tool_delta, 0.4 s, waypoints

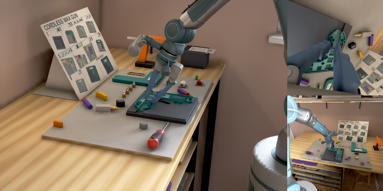R 44 563 1528, -35 93 8, -90 -36 25, 14. Base. Camera 628, 2 35 94, 100 -5 0

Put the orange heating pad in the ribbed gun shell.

R563561502509509458501 B500500500
